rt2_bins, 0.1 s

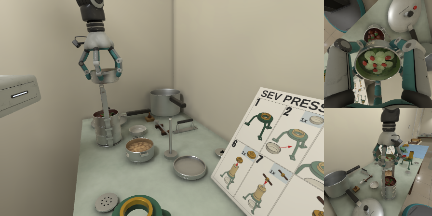R 312 381 288, 6 3 -100, 94 32 6, 97, tips 0 -58 147, 54 -18 147, 33 45 146, -33 45 147, -53 -18 146. Base. Camera 505 -295 373, 3 94 -33, 100 -4 -2

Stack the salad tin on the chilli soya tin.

0 125 127 126 126 126 130 123 128 128 128 128 128 128 128 128 128 128 128 128 128 128 128 128 128 128
